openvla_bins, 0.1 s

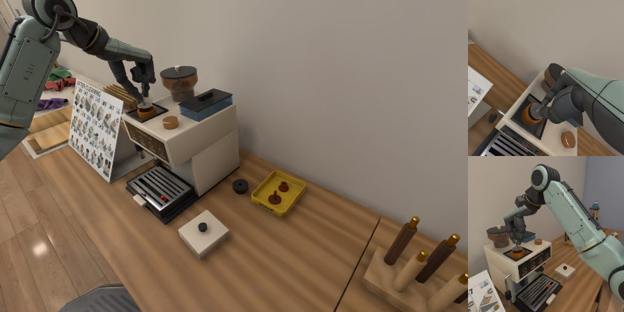R -263 -178 667, 10 76 65, 59 -57 57, 0, tips 19 46 148, 22 68 150, 8 54 76, -13 52 68. Camera 1309, -6 -80 -60

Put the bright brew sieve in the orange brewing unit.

129 129 129 128 128 128 0 128 128 128 128 128 128 128 128 128 128 128 128
